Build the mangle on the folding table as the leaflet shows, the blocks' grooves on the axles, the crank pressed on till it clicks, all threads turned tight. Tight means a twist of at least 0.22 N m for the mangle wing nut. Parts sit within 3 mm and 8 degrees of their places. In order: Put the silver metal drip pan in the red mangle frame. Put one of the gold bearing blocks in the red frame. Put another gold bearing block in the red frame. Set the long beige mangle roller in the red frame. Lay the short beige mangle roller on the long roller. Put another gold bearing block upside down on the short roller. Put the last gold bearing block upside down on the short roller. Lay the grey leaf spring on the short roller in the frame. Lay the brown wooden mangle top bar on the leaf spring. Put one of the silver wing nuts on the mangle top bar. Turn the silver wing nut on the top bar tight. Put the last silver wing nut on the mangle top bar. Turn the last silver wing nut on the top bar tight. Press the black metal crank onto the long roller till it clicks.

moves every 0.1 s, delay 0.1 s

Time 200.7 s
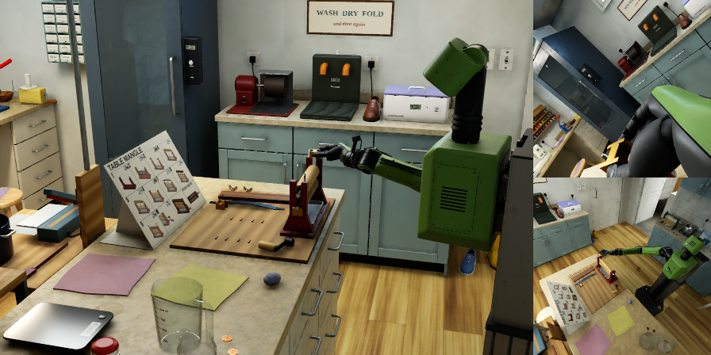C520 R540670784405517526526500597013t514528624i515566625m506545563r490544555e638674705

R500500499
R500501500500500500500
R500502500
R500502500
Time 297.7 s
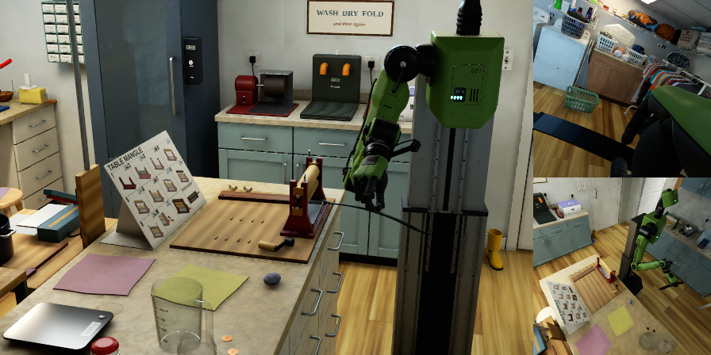C520 R557645589499592461449466421010t517528608i518562609m506545563r490543555e563657683

B481500499
B469500500
B459500500
B450500499
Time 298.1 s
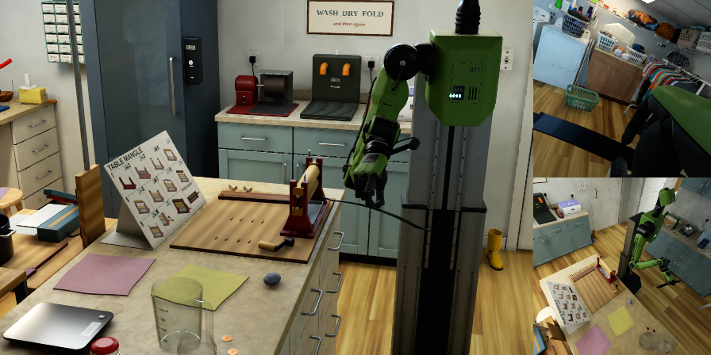C520 R559645600499592461449467421010t517528608i518562609m506545563r490543555e565657695

B443500499
B437500500
B433500500
B431500500
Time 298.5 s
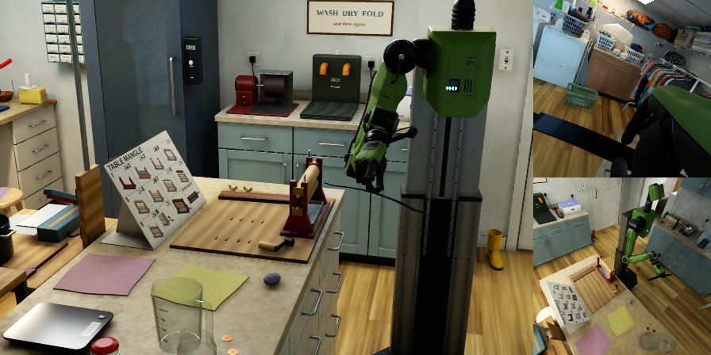C520 R563645626499592461449466421010t517528608i518562609m506545563r490543555e570657720

B431500499
R500499501500500500500 B433500499
B436500500
B442500500
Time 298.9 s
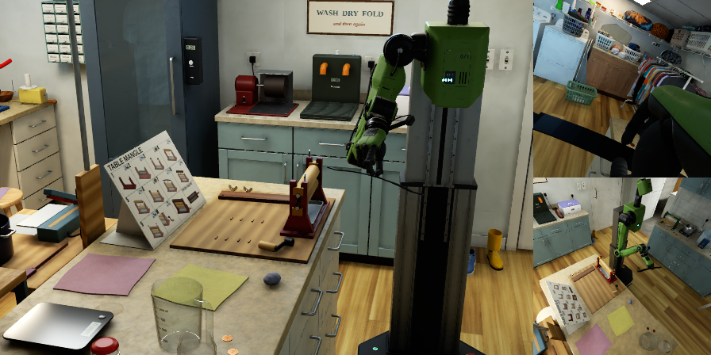C520 R567644655499592461448466421010t517528608i518562609m506545563r490543555e574657749

B449500500
B458500500
B467500500
B478500500
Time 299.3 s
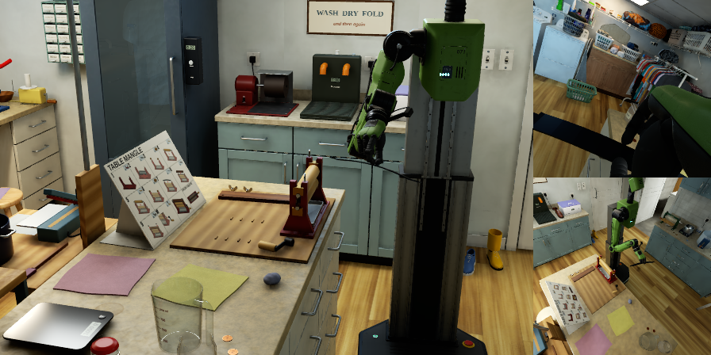C520 R571644674499592461448466421010t517528608i518562609m506545563r490543555e577657767

B489500499
B497500494
B500500481
Rt499507495 B501500463
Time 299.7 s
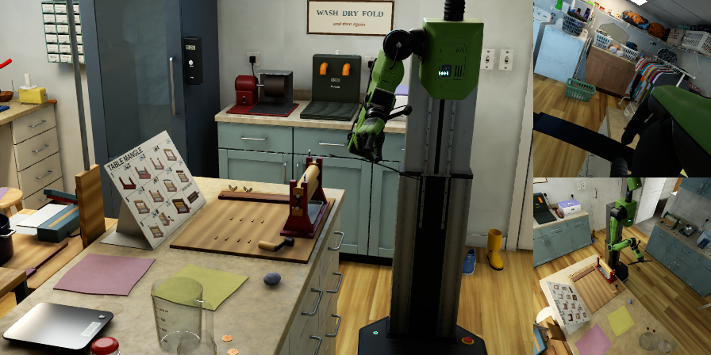C520 R569645678498592461447466422010t517528608i518562609m506545563r490543555e577657771

B500500447
B500500437
R499499503 B500500431
B500500431
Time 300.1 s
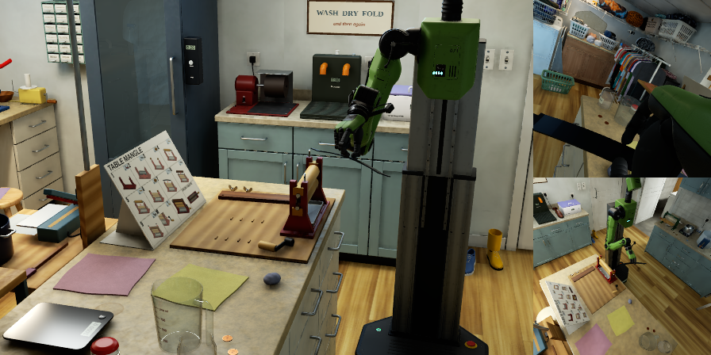C520 R550644694491592462434466433010t517528608i518562609m506545563r490543555e574657784

R500500499500500500500 B500500437
B500500448
R501499500 B500500461
B500500478
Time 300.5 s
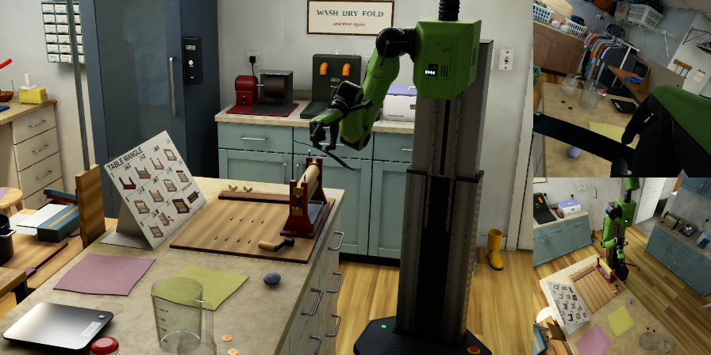C520 R535645711486592464424466444010t517528608i518562609m506545563r490543555e574657796

R501499499
R501499498
hold
hold
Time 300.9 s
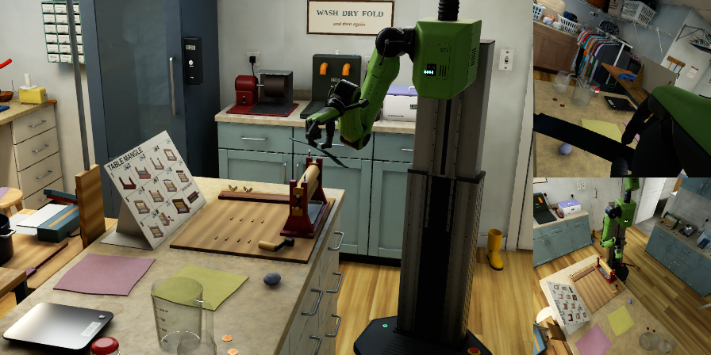C520 R535644712485592464424466445010t517528608i518562609m506545563r490543555e574657797

hold
R499503506501503498500
R499507512501506495500
R498511518502509492500
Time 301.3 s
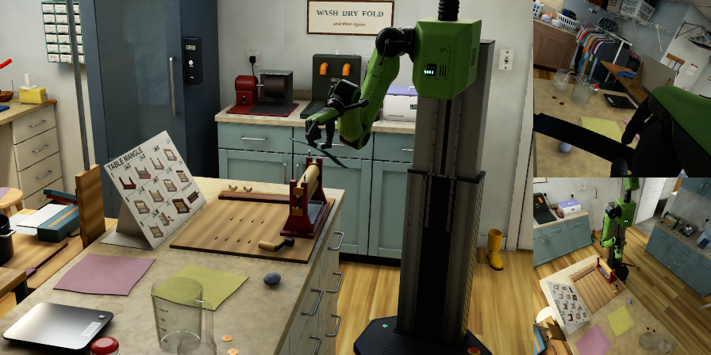C520 R534646714487593465420469448010t517528608i518562609m506545563r490543555e573657799

R497513522502511491500
R497514525502513491500
R497514527502514491500
R497512527503515492500
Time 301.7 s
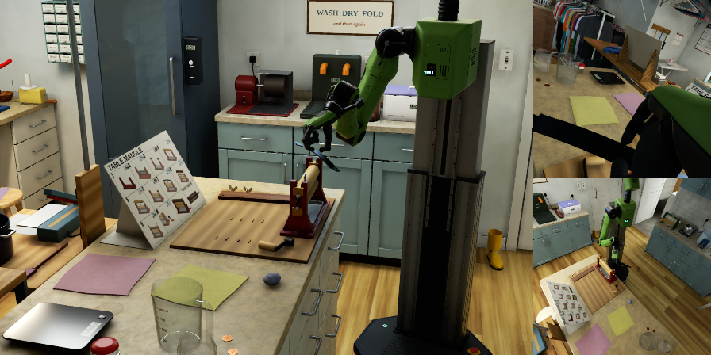C520 R533652724494595469409482463010t517528608i518562609m506545563r490543555e570655807

R496511527503515492500
R496510527502516493500
R497509527502516494500
R497508528502516495500
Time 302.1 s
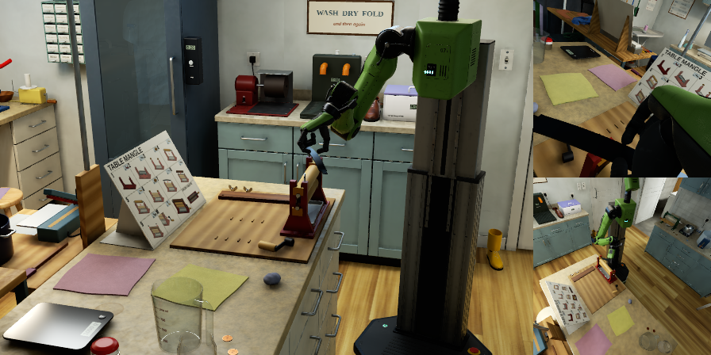C520 R532657736497596473402493484010t517528608i518562609m506545563r490543555e567652815

R496507528502516495500
R496506528502516496500
R496504527502516497500
R497503525502515498500
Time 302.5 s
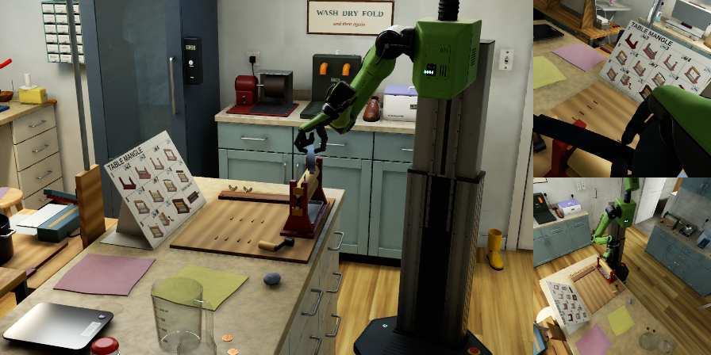C520 R531659748497597476400498508010t517528608i518562609m506545563r490543555e563648823

R497502521502513499500
R498501516501509500500
R498500511501507500500
R500499506
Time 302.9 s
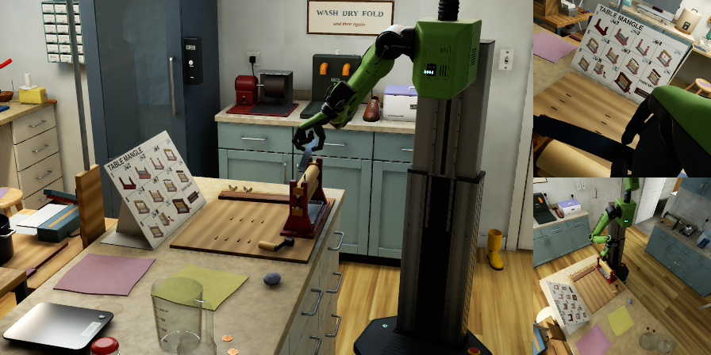C520 R530660755494597478403499523010t517528608i518562609m506545563r490543555e561646827

R500499502
hold
hold
R500503500498500500500
R499507500496500501500
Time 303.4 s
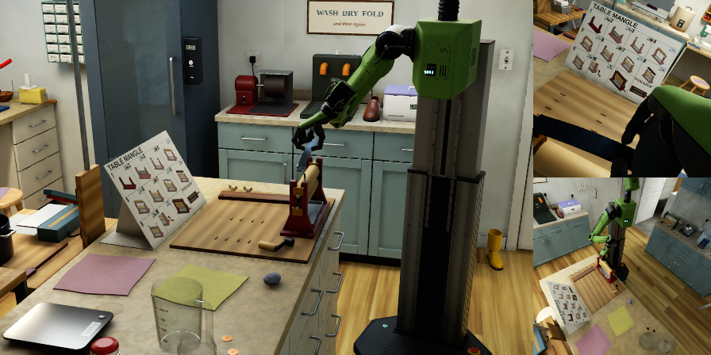C520 R529660755494597478403499524010t517528608i518562609m506545563r490543555e561645828

R499509501496500501500
R499509501495500501500
R500507501495500501500t499507495i502489494
R501506501497500500500
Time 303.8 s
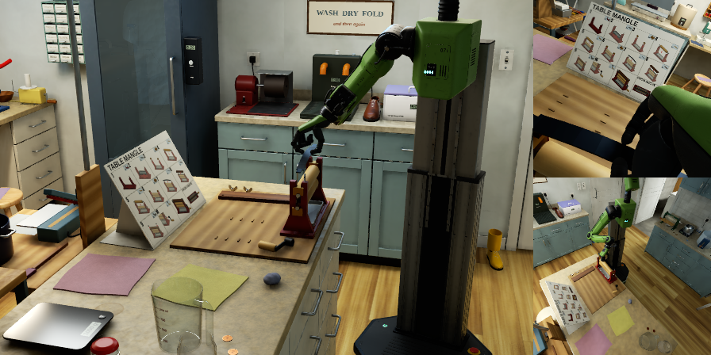C520 R529664756492596472403499524010t517528608i518562609m506545563r490543555e562643834

R501503500498500500500
hold
hold
hold
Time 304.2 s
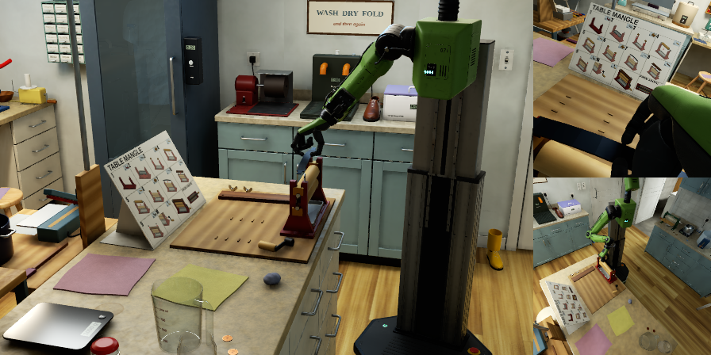C520 R529665756492595469403500524010t517528608i518562609m506545563r490543555e562642835

R500507500499501499500
R500514500499501498500
R501516500498501497500
R501515500498501498500
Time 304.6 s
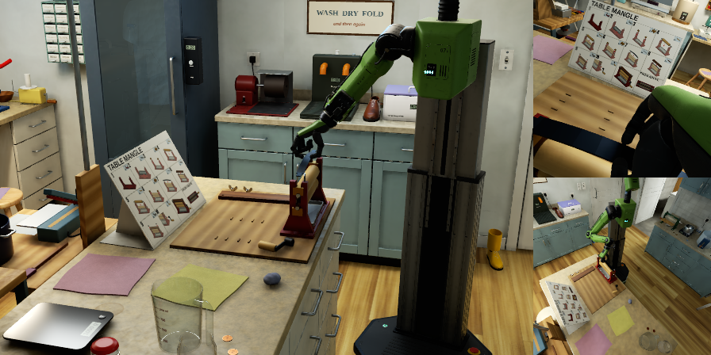C520 R529669756494595468403502525010t517528608i518562609m506545563r490543555e564643836

R500512500499501498500
R500509500
R500509500500500499500
R501510500499500499500
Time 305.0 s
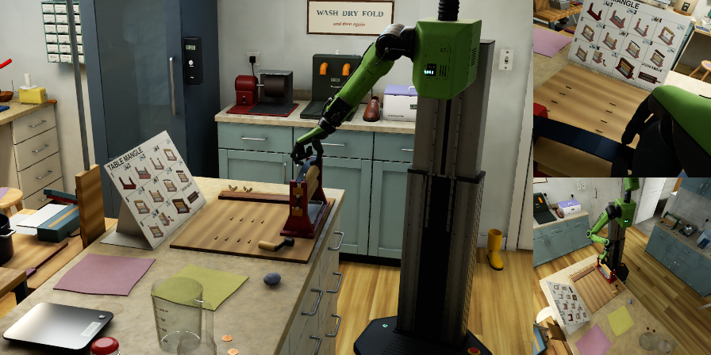C520 R529674756496594467404505526010t517528608i518562609m506545563r490543555e566643837

R501507500
hold
hold
R500500500501500500500
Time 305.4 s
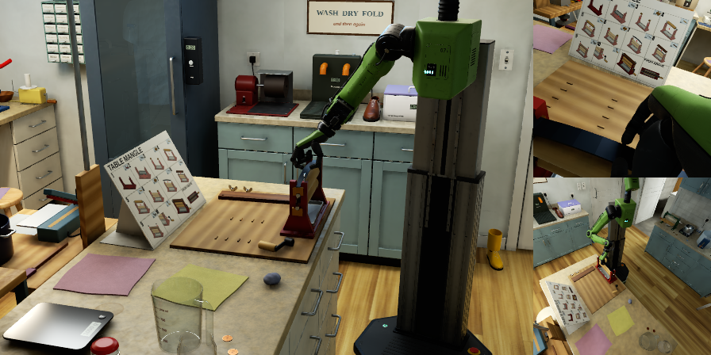C520 R529676756497594466404506526010t517528608i518562609m506545563r490543555e567643838

hold
R500500500500500500500
hold
Rt500505496i502492496
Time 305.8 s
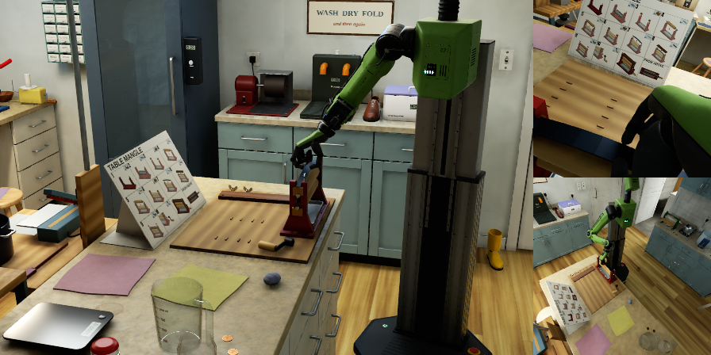C520 R529676756497594467404506526010t517528608i518562609m506545563r490543555e567643838

Rt500502499i501497499
Rt500499500i500501500
Rt499497500i499502500
Rt499496500i499504500
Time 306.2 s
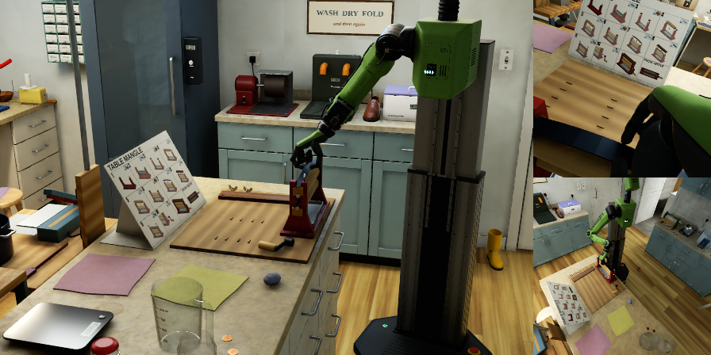C520 R529676756497594467404506526011t517528607i518563609m506545563r490543555e567643838

Rt499492501i499509499m500499503r500499503
Rt500495500i499509499m500499506r500498506
Rt500497499r500498508
Ri500502499m500500506r500498506
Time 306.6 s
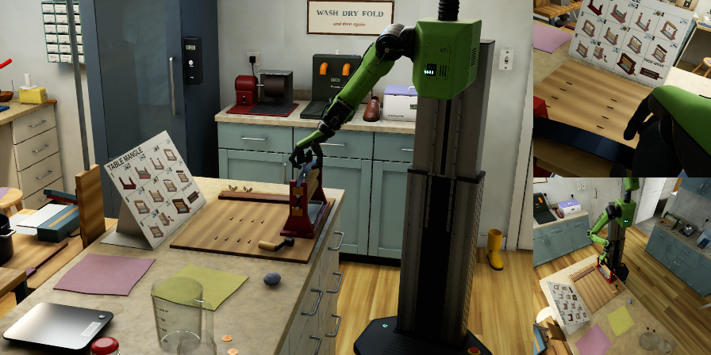C520 R529676756497594467404506526022t516521608i517572608m506544567r490541559e567643838

Rm500500505r500499505
Rm500499505r500500503
hold
hold
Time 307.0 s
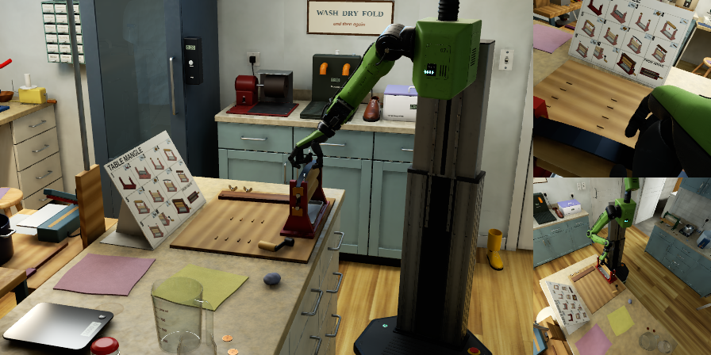C520 R529676756497594467404506526022t516521607i517572607m506544573r490540565e567643838

R501492502500500501500m500500501
R501484505501501503500
R501482506501501503500
R501486505501501502500
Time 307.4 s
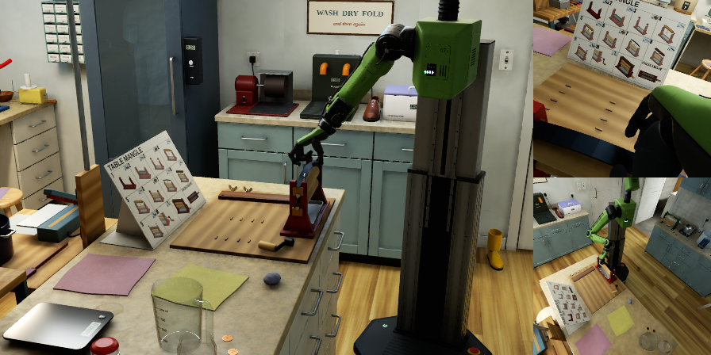C520 R529672757495594467404504526022t516521607i517572607m506543574r490540566e564641839

R501492503
R500497500500500501500
hold
R500500500
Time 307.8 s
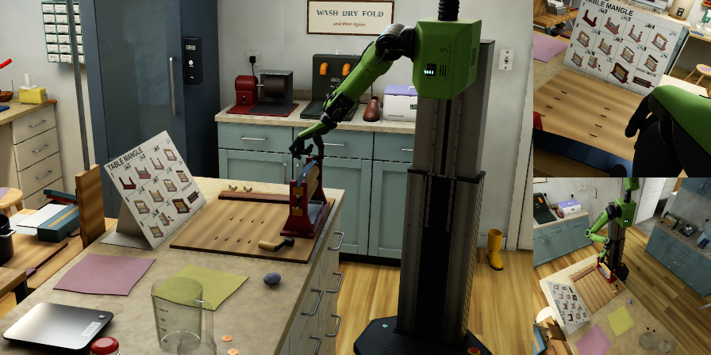C520 R529669758493594468404502527022t516521607i517572607m506543574r490540566e563640839

Ri500500501
Rt501498504i500504506m500500504
Rt501490513i501514515m499504522
Rt501478517i502526516m498527543
Rt501471512i504528509m499552545
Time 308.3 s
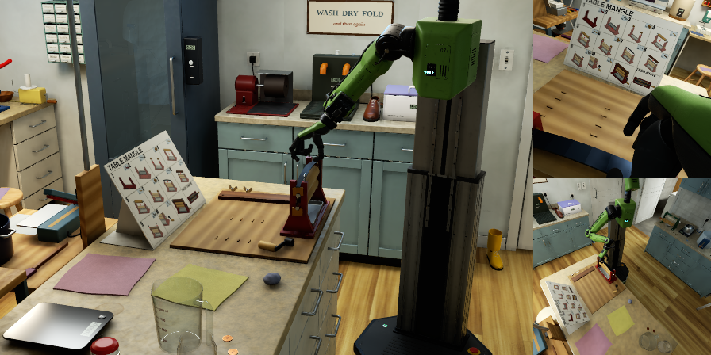C520 R529669758493594468404502527041t518511619i517587622m505547597r490540566e563640839

Rt500476504i505515503m501556529
Rt498487499i505506500m502537508
Rt497495499i504502500m502519500
hold
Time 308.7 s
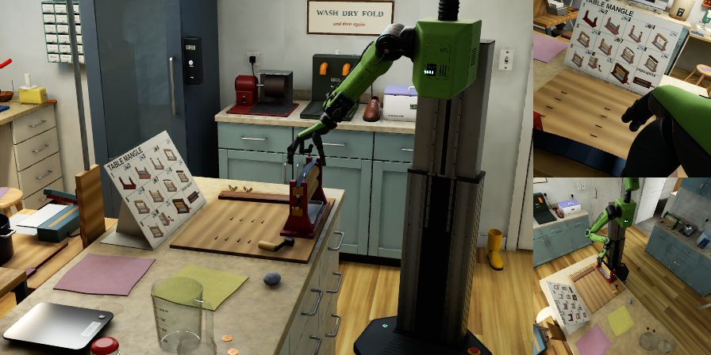C520 R529669758493594468404502527096t516488623i523605625m506602625r490540566e563640839

Rm500504500
hold
R500495500e500495500
R500487500e500487500
R500480500e500480500
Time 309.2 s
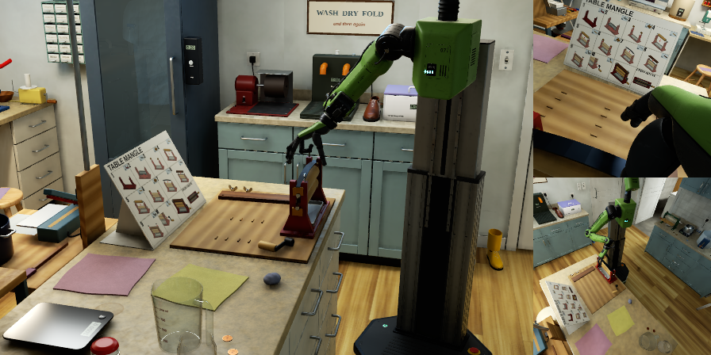C520 R529668758493594468404502527096t515487623i524606624m506606625r490540566e563638839

R500478500e500478500
R500481500e501480501
R500488500e501487501
hold
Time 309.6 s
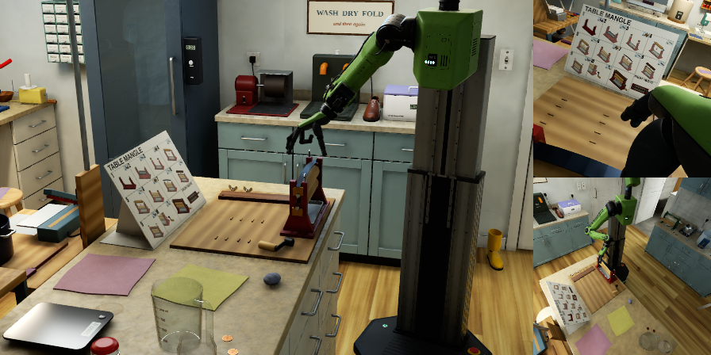C520 R529659758493594468404502527096t515487623i524606624m506606625r490540566e563630839

hold
hold
hold
R493503500499504500500t500504501i500494501m500495500
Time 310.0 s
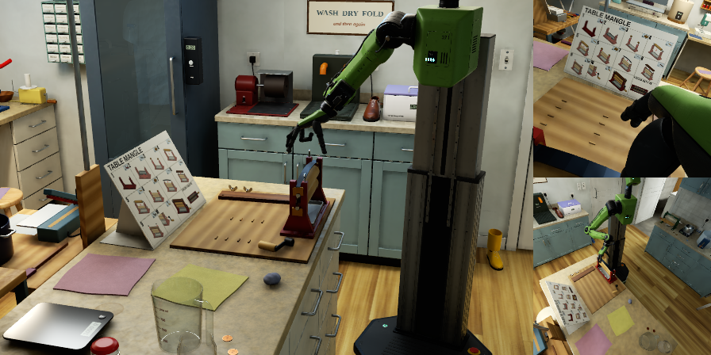C520 R529659758493594468404502527096t515487623i524606624m506606625r490540566e563630839

R484507500499508500500t500512501i500486501m500488500
R475511501499512500500t500511501i500486500m500487500
R470514502498515500500t500508501i500496500m500499500
R468517505498517500500t500507501i500499500m500497500r500500499
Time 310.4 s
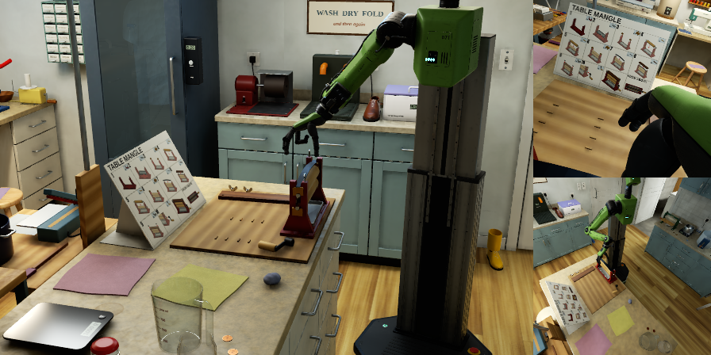C520 R521663758489594467408502539079t515498624i524591625m506595625r490540566e561631836

R468518508499518499500t500504500i500499500m500496500r500500501
R470518511499518499500t500504500i499496500m500496500r500500499
R472519513500518499500t500509500i499493500m500495500r500500498
R474520515500518499500t500500499i500499500m500498500r500500501
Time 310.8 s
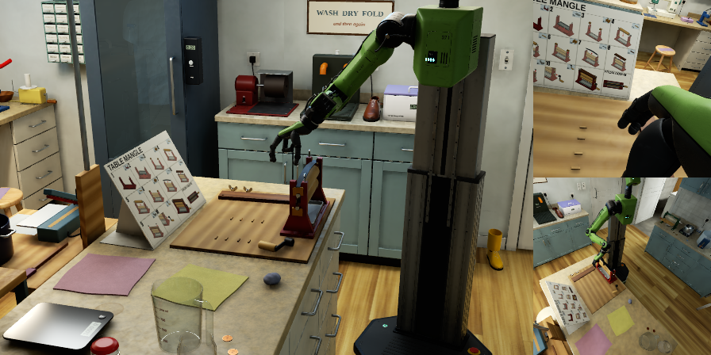C520 R508671762481593470421504562073t515503625i524590625m506592625r490540566e559632831

R475520516500518499500t500504500i500498500m500496500r500500501
R478520517500518499500t500496500i500503500m500499500
R480521518501518499500t500497500i500502500m500501500
R483521520501518499500m500501500
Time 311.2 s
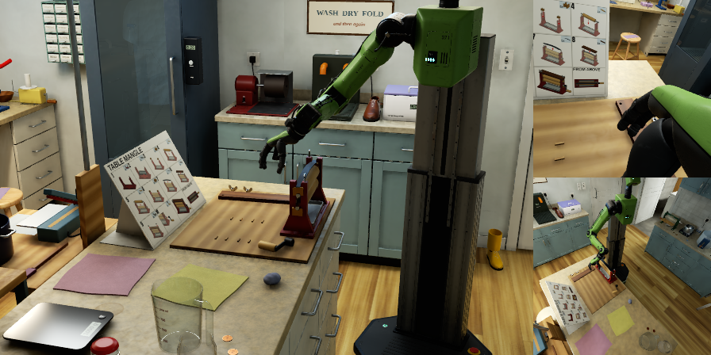C520 R498680769476594476441505580068t515506625i523589625m506589625r490540566e558634826

R484521521501518500500
R486520521502517500500
R488520522502517499500
R490520522502518500500
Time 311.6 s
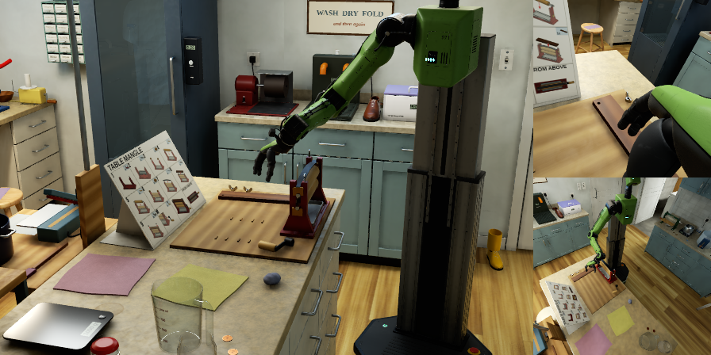C520 R491689778472595484463504593072t515503624i523590625m506590625r490540566e557635821

R492520523502518500500
R494518523503518500500
R496517523503518500500
R498517523503517501500
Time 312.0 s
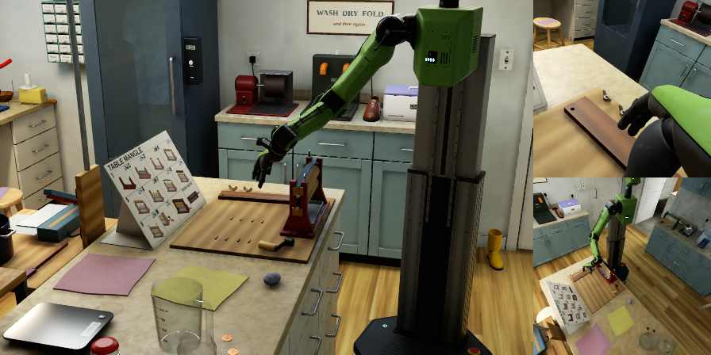C520 R488698788469595496489501599072t515503624i523590625m506590625r490540566e555635815

R500517523503517501500
R502514521503515501500
R503511517503513500500
R503508513503510500500
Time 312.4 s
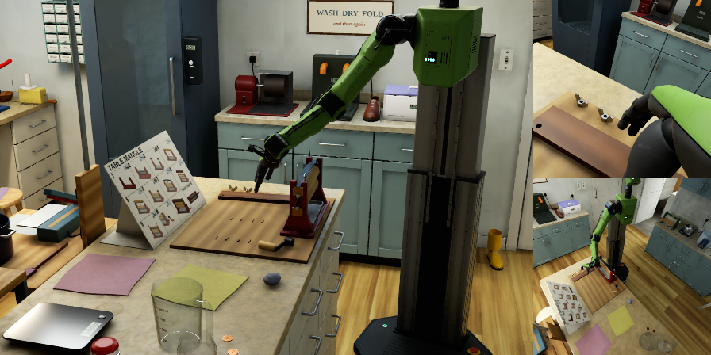C520 R488704797468595507512497599072t515503624i523590625m506590625r490540566e554636811

R503506510502508500500
hold
R501500502
hold
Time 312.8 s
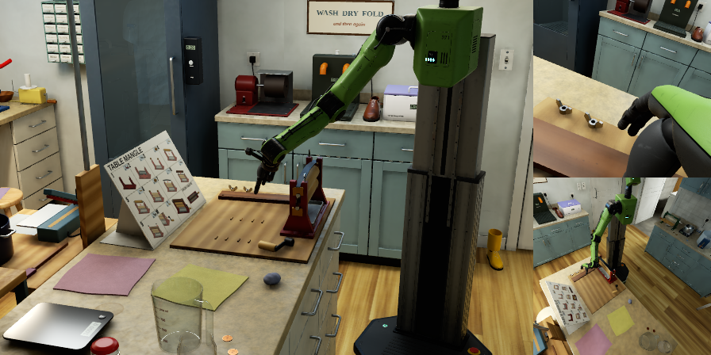C520 R489707801469594512521494598072t515503624i523590625m506590625r490540566e554636809

hold
R499505500499500499500
R498510500499500498500
R497512501499500497500
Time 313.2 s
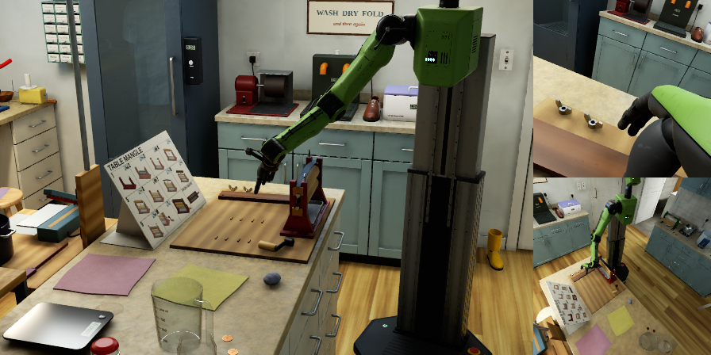C520 R489708801470595512521495598072t515503624i523590625m506590625r490540566e553636808

R497511501499500497500
R498510500499500497500
R499509500499500497500
R498508501499500497500
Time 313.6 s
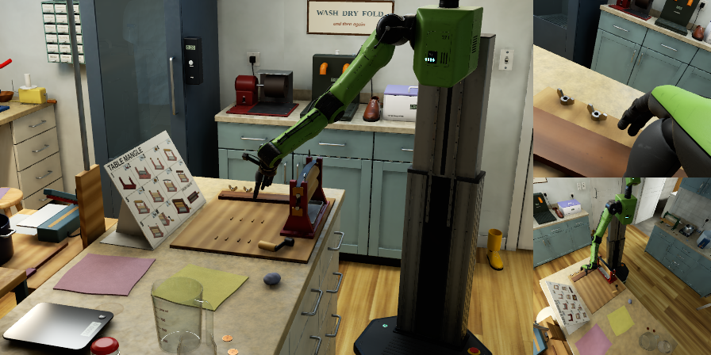C520 R488713801474596510521495598072t515503624i523590625m506590625r490540566e552635803

R498508500499500497500
R499507500499501497500
R499505500499501498500
hold
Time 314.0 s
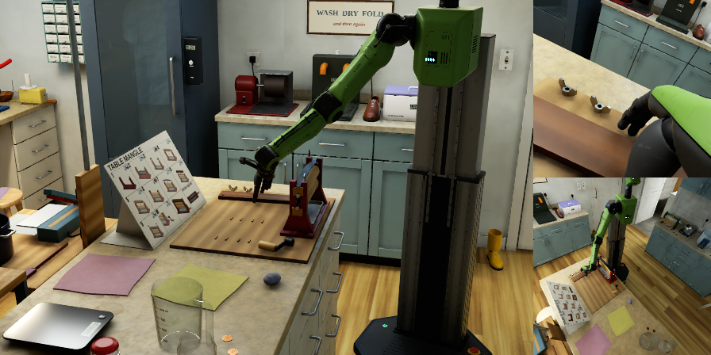C520 R487716801479597509522495598072t515503624i523590625m506590625r490540566e550633798

hold
hold
hold
hold
R500501501
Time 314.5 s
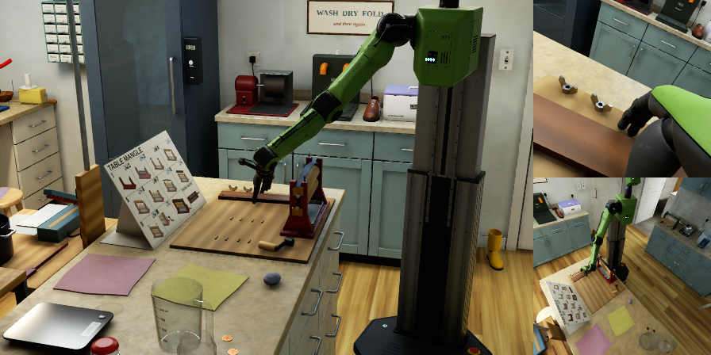C520 R487716801479597509522496598072t515503624i523590625m506590625r490540566e549633798

hold
hold
Rt500505500i500496500m500496500
Rt500513500i500488500m500488500
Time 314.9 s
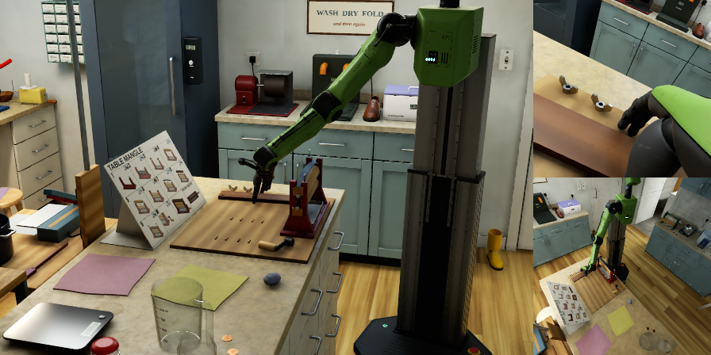C520 R487716801479597508522496598071t514504624i523590625m506590625r490540566e549633797

R501500502501500499500m500488500
Rt501513500i500488500m500488500
Rt501512500i500503500m500502500
Rt501506500i500498500m500498500r500500499
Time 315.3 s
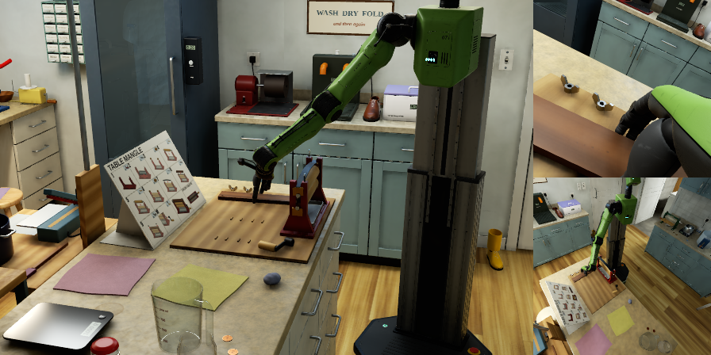C520 R487716801479597508521496598053t515510624i524578626m506578625r490540566e549633797

Rt501514499i500495499m500495498r500500497
R502501504t501521497i499489498m500489497
Ri499491499m500491498r500500497
Rt501524496i499489499m500490498r500500497
